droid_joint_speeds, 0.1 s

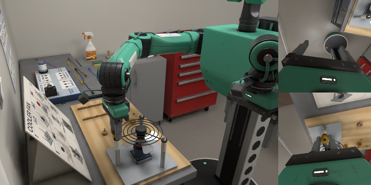R joints 95 -4 -93 50 -84 91 -126, 702 91 164, 0 0 -100, 1 -100 0, 29. L joints 112 73 -90 123 107 -104 52, 436 356 264, 0 0 -100, 0 -100 0, 110. Torso joints 620. Base. Camera 903 650 605, -41 -80 -44, -89 45 1

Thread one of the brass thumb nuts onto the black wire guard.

[-0.02, 0.03, -0.01, 0.06, -0.01, -0.03, 0.03, 1.00, 0.00, 0.00, 0.00, 0.00, 0.00, 0.00, 0.01, 0.00, 0.000, 0.000, 0.000, 0.00]
